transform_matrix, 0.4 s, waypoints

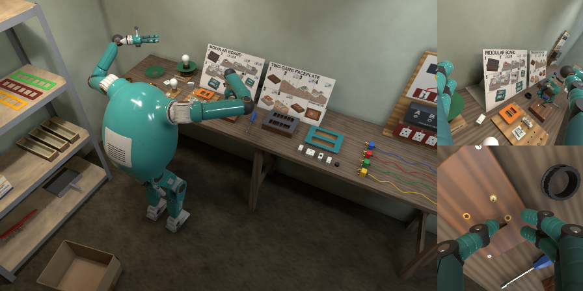R 505 -269 891, 6 -5 -100, 89 -45 7, 25, tips 0 -22 146, 12 20 147, -12 20 147. L 500 281 1194, 64 -76 -7, -70 -62 35, 126, tips 0 75 145, 12 -74 147, -12 -74 147. Base. Camera -862 -991 2171, 58 35 -73, 51 -86 0
right matrix: 0.456 0.888 0.055 0.505 0.890 -0.454 -0.051 -0.269 -0.020 0.072 -0.997 0.891; gripper: 0.025; thumb: 0.000 -0.022 0.146; index: 0.012 0.020 0.147; middle: -0.012 0.020 0.147
left matrix: 0.309 -0.700 0.644 0.500 0.178 -0.623 -0.762 0.281 0.934 0.350 -0.068 1.194; gripper: 0.126; thumb: 0.000 0.075 0.145; index: 0.012 -0.074 0.147; middle: -0.012 -0.074 0.147
base: 0.000 0.000 0.000

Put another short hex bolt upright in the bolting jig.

right matrix: 0.229 0.973 0.039 0.516 0.974 -0.229 -0.007 -0.272 0.002 0.039 -0.999 0.893; gripper: 0.102; thumb: 0.000 -0.061 0.145; index: 0.012 0.063 0.146; middle: -0.012 0.063 0.146
left matrix: 0.310 -0.699 0.644 0.501 0.178 -0.623 -0.762 0.281 0.934 0.351 -0.069 1.193
